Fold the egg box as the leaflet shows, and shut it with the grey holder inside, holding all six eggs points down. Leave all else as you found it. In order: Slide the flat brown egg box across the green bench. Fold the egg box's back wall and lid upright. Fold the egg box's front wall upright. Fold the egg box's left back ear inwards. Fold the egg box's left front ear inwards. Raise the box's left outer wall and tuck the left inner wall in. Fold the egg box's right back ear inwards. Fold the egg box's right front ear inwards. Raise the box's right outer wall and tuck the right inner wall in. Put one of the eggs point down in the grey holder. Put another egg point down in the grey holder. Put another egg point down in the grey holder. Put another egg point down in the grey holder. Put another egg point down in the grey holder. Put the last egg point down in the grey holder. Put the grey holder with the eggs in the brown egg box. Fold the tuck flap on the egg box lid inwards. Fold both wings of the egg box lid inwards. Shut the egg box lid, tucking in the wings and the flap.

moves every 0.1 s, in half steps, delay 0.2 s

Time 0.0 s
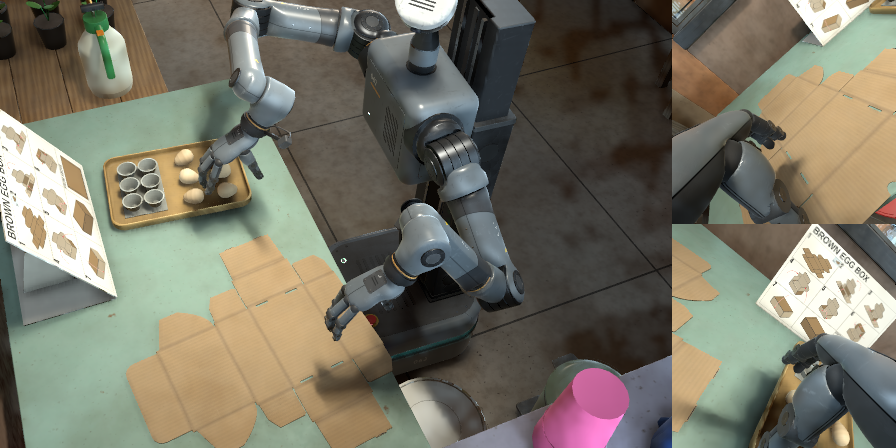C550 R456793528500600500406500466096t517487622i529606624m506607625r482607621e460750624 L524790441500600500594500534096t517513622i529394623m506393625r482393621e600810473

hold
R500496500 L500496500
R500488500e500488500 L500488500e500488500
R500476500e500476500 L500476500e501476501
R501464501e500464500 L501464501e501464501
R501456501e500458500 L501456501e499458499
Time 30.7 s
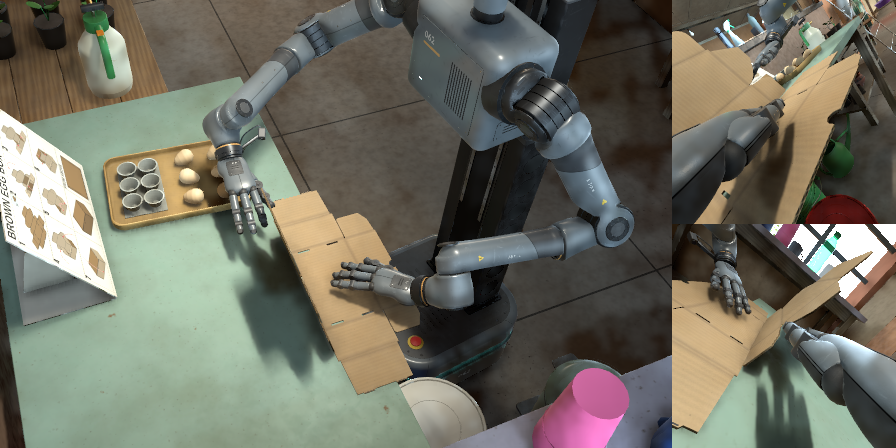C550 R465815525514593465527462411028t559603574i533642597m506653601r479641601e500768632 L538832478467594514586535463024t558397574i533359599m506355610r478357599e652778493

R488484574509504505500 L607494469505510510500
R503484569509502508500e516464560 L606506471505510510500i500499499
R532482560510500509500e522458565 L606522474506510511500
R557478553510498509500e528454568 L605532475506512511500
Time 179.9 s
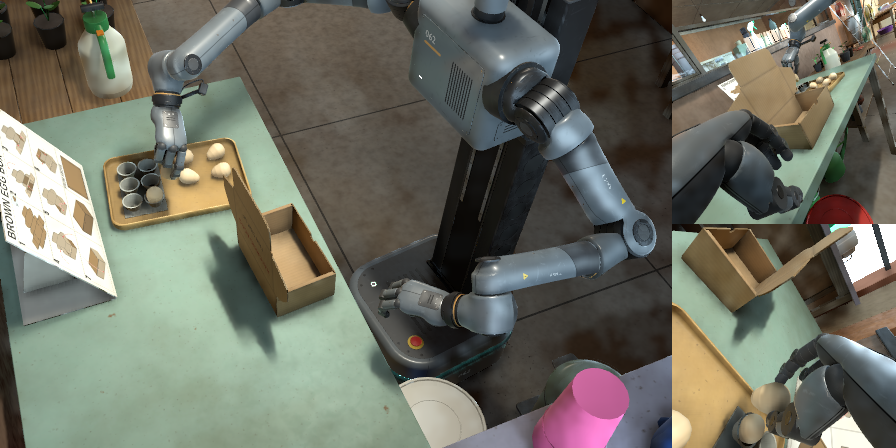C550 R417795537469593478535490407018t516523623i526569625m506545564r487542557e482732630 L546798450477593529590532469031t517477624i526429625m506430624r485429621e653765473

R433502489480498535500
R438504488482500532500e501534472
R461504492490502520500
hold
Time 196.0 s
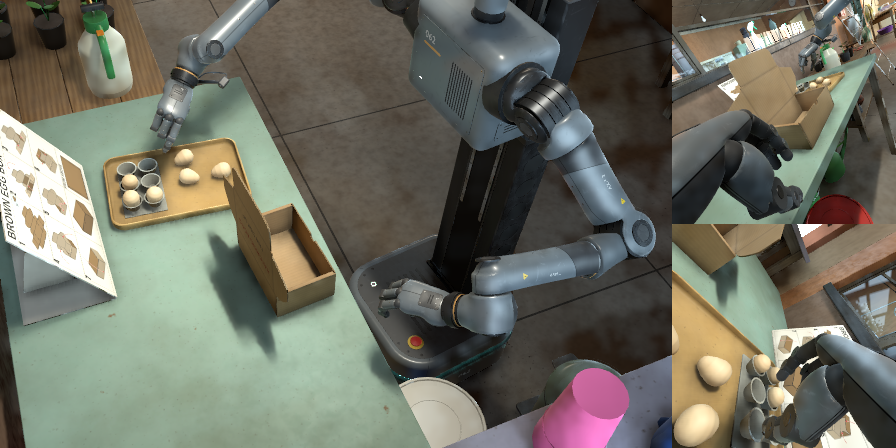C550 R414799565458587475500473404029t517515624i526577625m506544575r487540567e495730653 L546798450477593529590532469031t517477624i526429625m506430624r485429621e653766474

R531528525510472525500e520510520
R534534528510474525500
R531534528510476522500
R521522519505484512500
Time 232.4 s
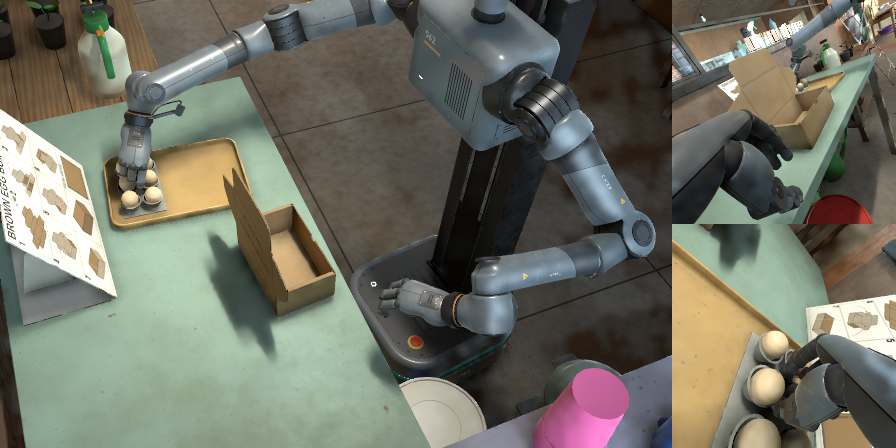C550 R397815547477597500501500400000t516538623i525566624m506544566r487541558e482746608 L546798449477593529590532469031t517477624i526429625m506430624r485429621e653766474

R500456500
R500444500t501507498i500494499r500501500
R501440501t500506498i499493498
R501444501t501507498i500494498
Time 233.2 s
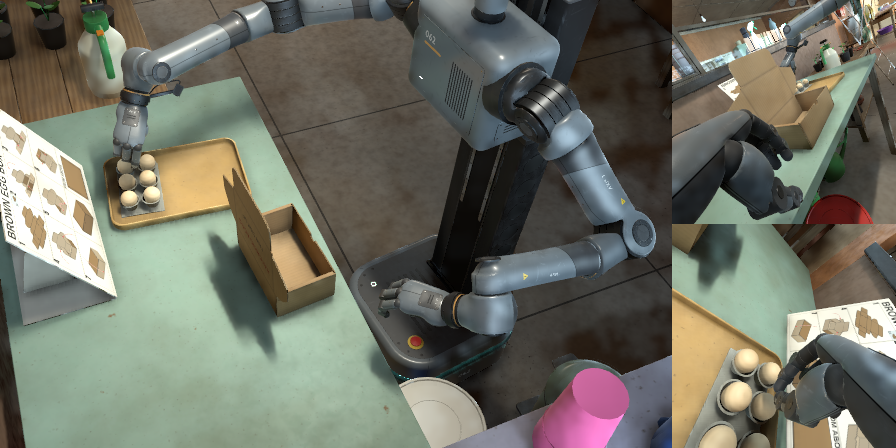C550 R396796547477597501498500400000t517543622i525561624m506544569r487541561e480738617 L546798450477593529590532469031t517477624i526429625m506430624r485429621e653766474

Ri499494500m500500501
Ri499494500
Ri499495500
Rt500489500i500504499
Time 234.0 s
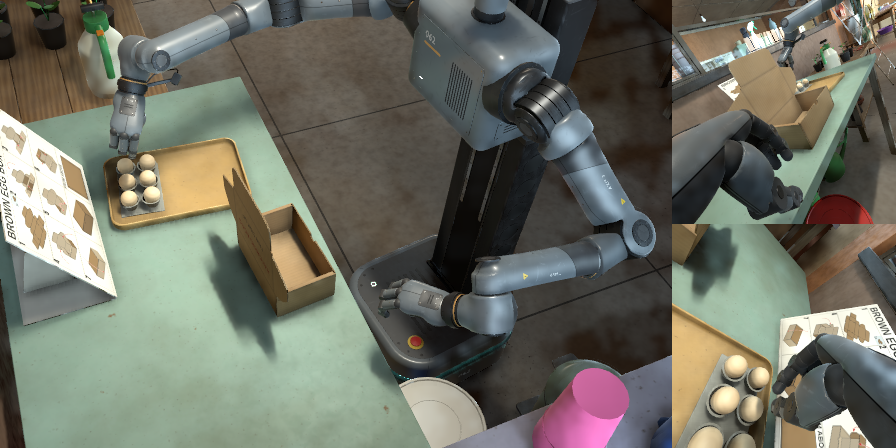C550 R396792547477597501498500400001t516535623i525560624m506544575r487541567e480737618 L546798450477593529590532469031t517477624i526429625m506430624r485429621e653766474

Ri500503500
hold
hold
R500510500500496500500
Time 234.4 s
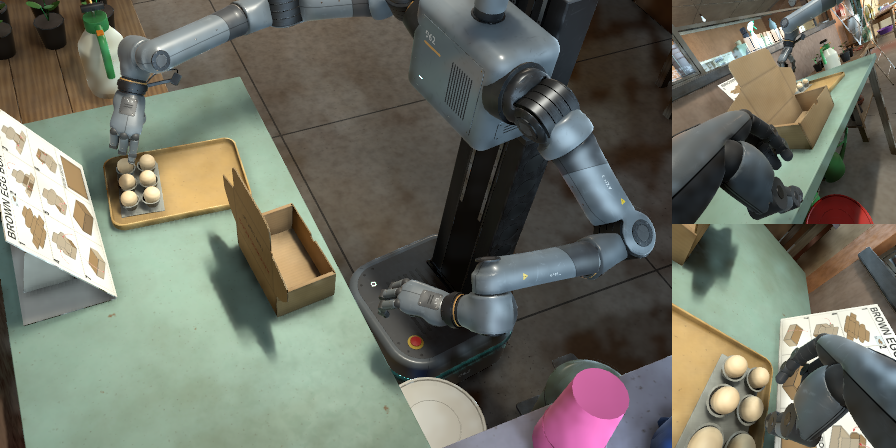C550 R396792547477597501498500400022t516520623i526573625m506544575r487541567e480737618 L546798450477593529590532469031t517477624i526429625m506430624r485429621e653766474

R499528501497490500500
R497542500496488499500
R494546500496486499500
R496546499496488499500
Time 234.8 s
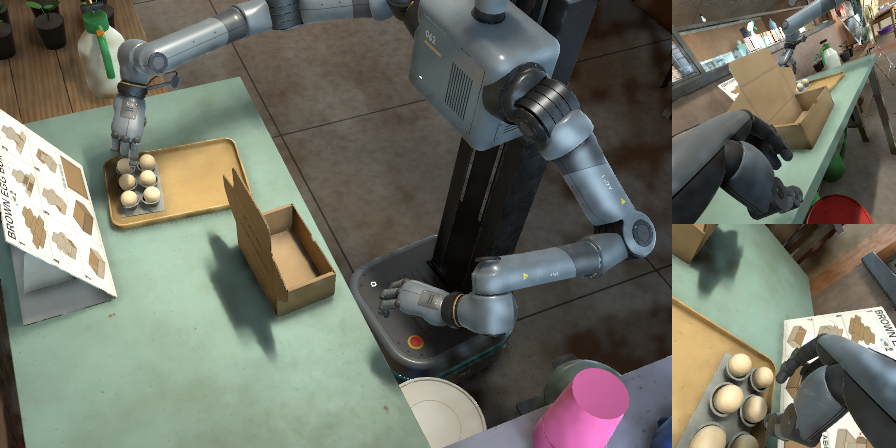C550 R396796547477597499502499400022t516520623i526573625m506544575r487541567e480738616 L546798450477593529590532469031t517477624i526429625m506430624r485429621e653766474

R500550500
R503554500
R500552500
R500548500
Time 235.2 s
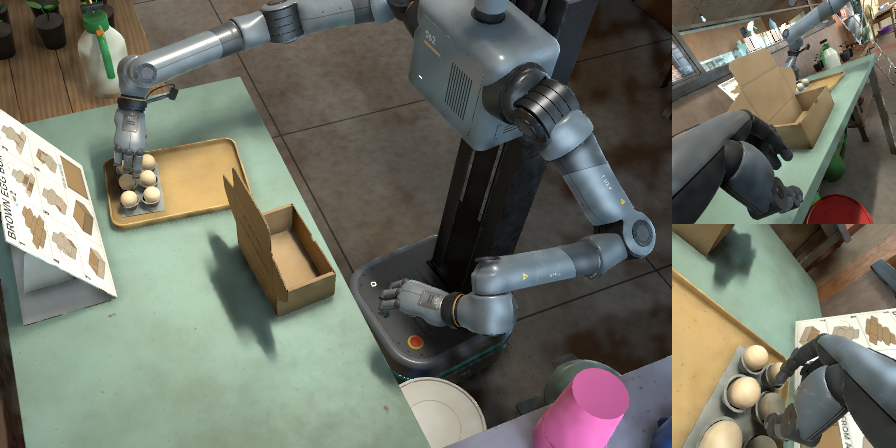C550 R396806547479598495509497400022t516520623i526573625m506544575r487541567e480742608 L546798449477593529590532469031t517477624i526429625m506430624r485429621e653766474

R500540500
R500528500
R500512500
hold
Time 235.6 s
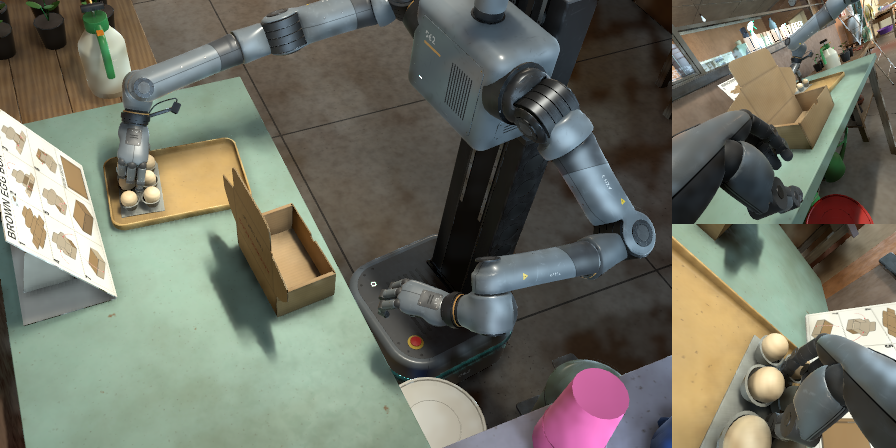C550 R396816547479598495509496400022t516520623i526573625m506544575r487541567e481744600 L546798450477593529590532469031t517477624i526429625m506430624r485429621e653766474

R499500501
hold
Rt501500500
hold
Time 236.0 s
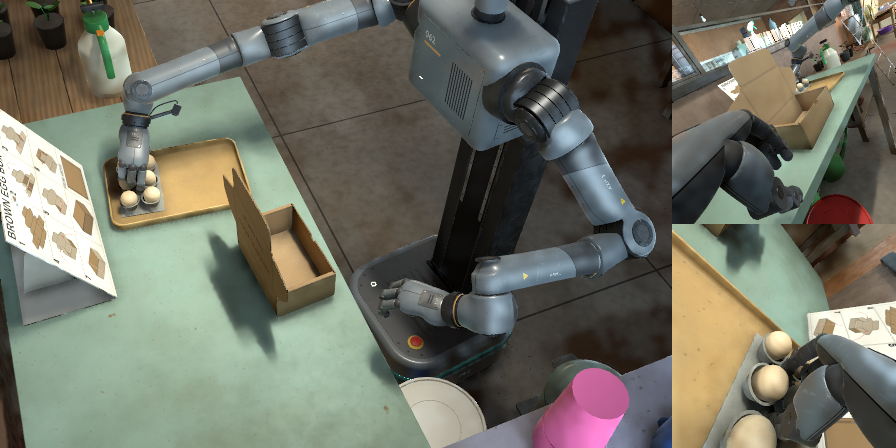C550 R396817547478597495509497400022t516520623i526573625m506544575r487541567e481743596 L546798450477593529590532469031t517477624i526429625m506430624r485429621e653766474

Rt500505500i499496500
hold
Ri500496500
Rt500503500i499496500
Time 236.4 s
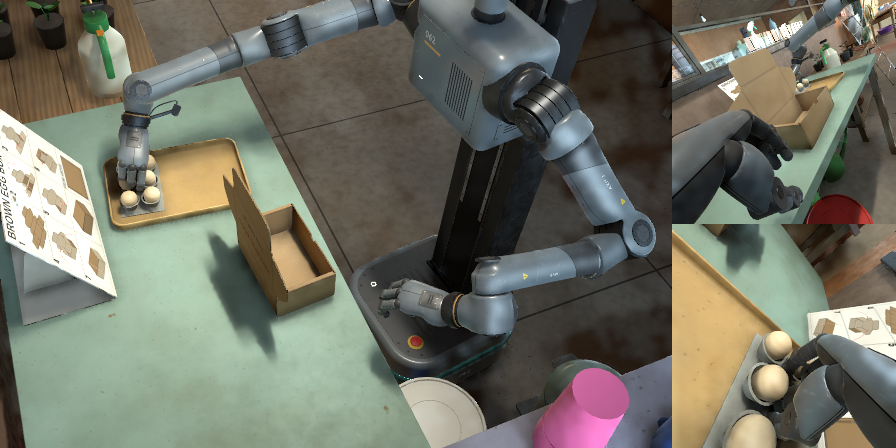C550 R396817547478598495509497400019t517522623i526571625m506544575r487541567e481743596 L546798450477593529590532469031t517477624i526429625m506430624r485429621e653766474

Rt500503500i499496500
Rt500503500i499496500
Rt500504500i499496500
Ri499496500
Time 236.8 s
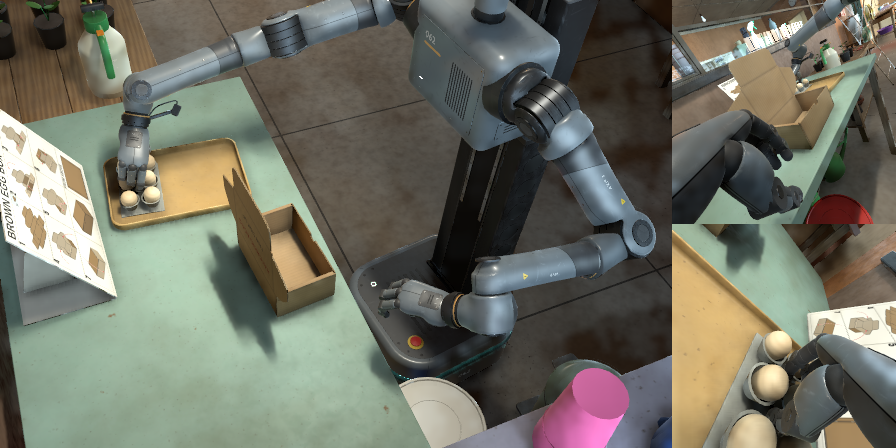C550 R396817547478598495509497400012t517527623i525566625m506544575r487541567e481743596 L546798450477593529590532469031t517477624i526429625m506430624r485429621e653766474

Rt500503500i499495500
Rt500504500i499495500
Ri499495500
Rt500504500i499494500
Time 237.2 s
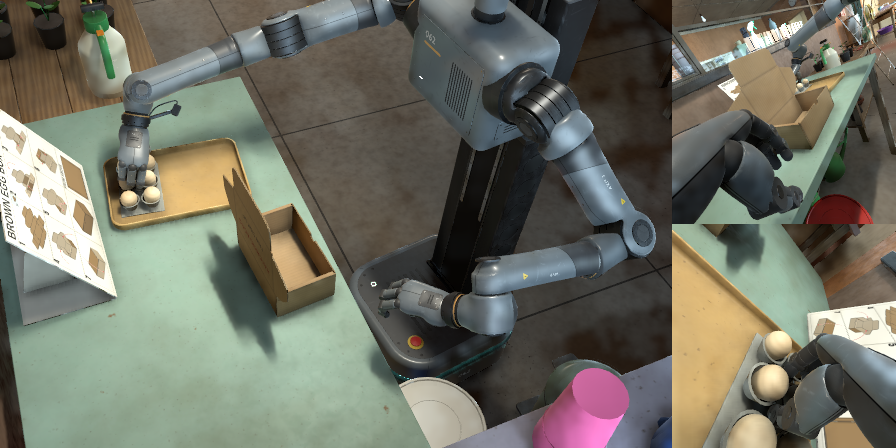C550 R396817547478598495509497400006t517530623i525562625m506544575r487541567e481743596 L546798450477593529590532469031t517477624i526429625m506430624r485429621e653766474

Rt500499500i500498499
Rt500507498i499492497m500500499r500500499
Rt501514496i499486494m500500497r500500497
Rt501514496
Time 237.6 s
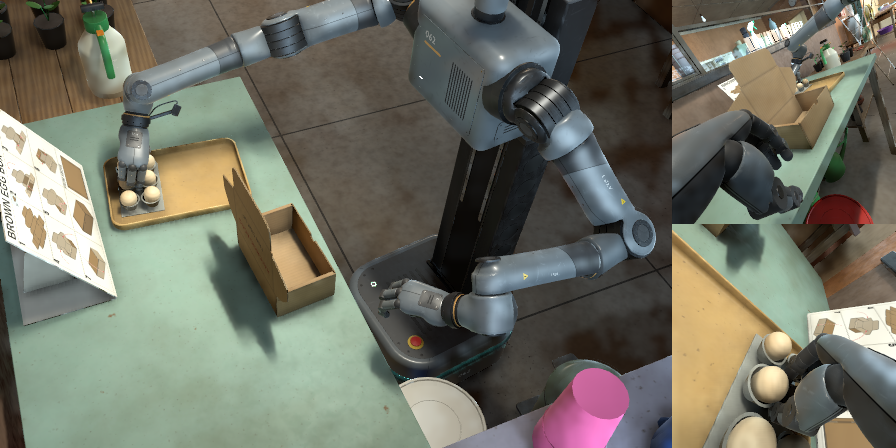C550 R396817547478598495509497400004t517531624i525559625m506544575r487541567e481743596 L546798449477593529590532469031t517477624i526429625m506430624r485429621e653766474

R500498500500502500500t501513496i499488495m500500497r500500497
R499496499500506500500t502509497i499492497m500500497r500500497
R499496501499510501500t502507498i499494498m500500497
R500496500499512501500m500500497r500500497
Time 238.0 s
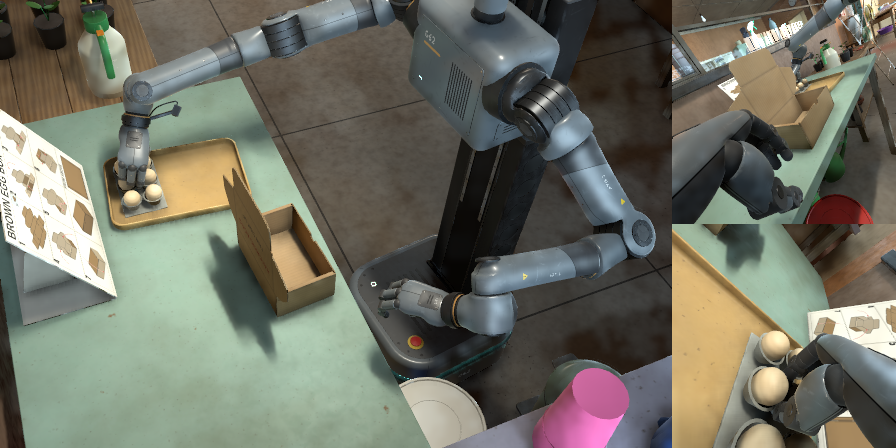C550 R396817547479598495507497400000t516535623i524555624m506544571r487541563e481743597 L546798449477593529590532469031t517477624i526429625m506430624r485429621e653766474

R500498500500512500500m500500497r500500497
R499496499500512500500m500500497
R501498499500512500500m500500497r500501497e500500527
R500498500499512501500
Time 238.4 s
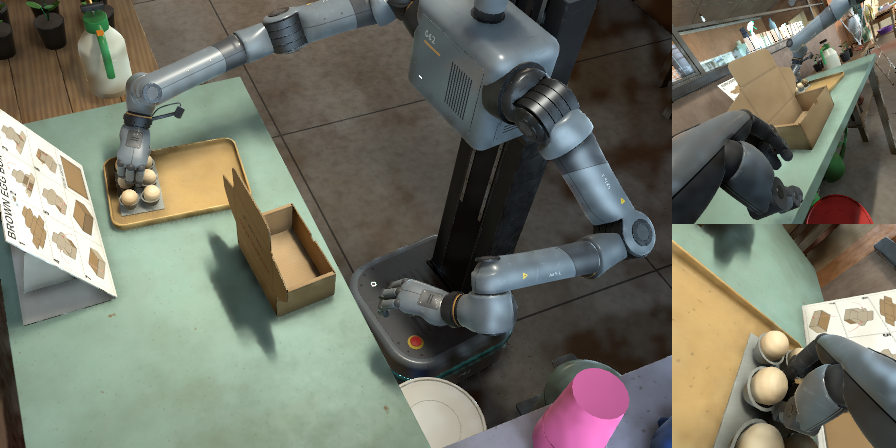C550 R395817547478598497499497400000t516535623i524556624m506544567r487541559e482746605 L546797450477593529590532469031t517477624i526429625m506430624r485429621e653766474

R500496500499508501500m500501498
Rt503507498m500501498r500501499
R500496500
R500494500
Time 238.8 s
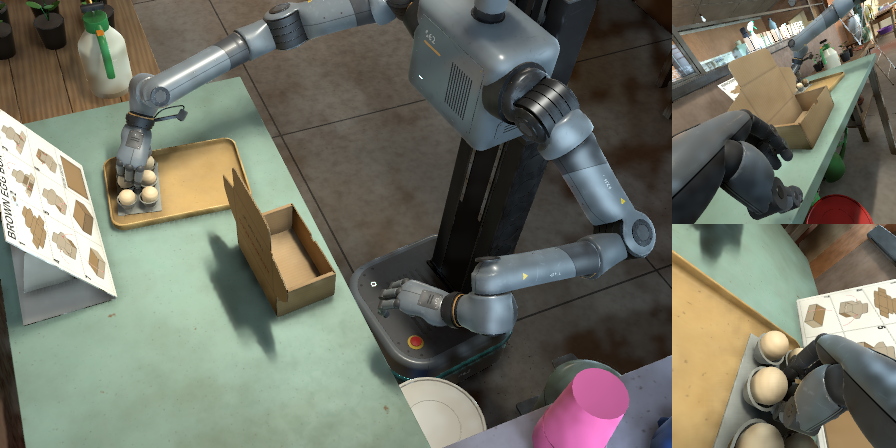C550 R396817547478597498492496400000t516535623i524556624m506544565r487542557e482747610 L546798450477593529590532469031t517477624i526429625m506430624r485429621e653766474

R500488500
R501482501
R501482501
Rt501509498i499491497
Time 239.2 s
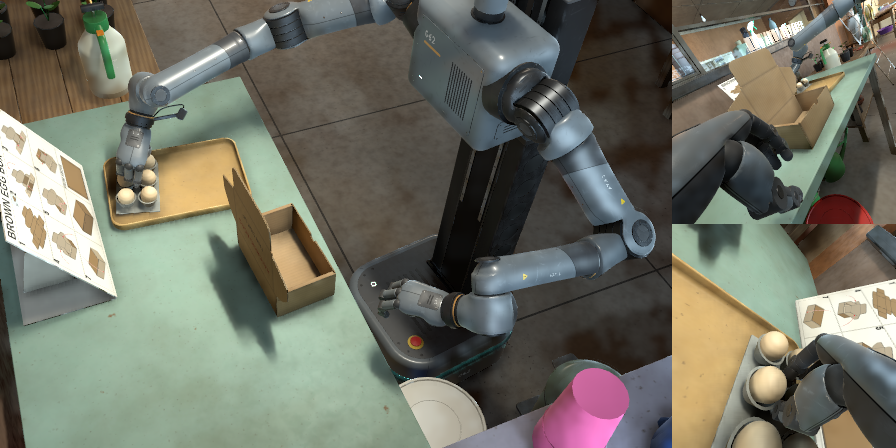C550 R395815547478597498492496400000t517535623i524556624m506545563r486543557e482746610 L546798449477593529590532469031t517477624i526429625m506430624r485429621e653766474

R501494499t502511497i499489496
Rt502513496i499487495
Rt503514495i499486494
Rt503516494i499484493
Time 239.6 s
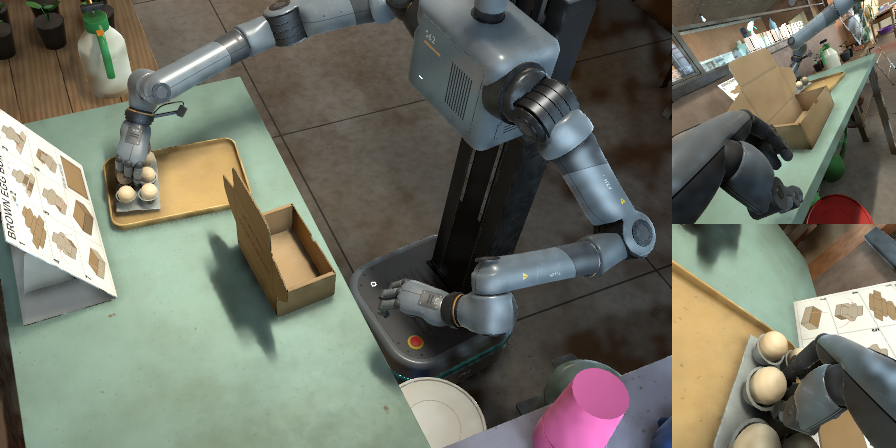C550 R396814547478597498492497400000t516535623i524556624m506545563r486543557e482746612 L546798449477593529590532469031t517477624i526429625m506430624r485429621e653766474

R500494500t503517494
R503476500i498483493
R507452501
R517438502500496500500
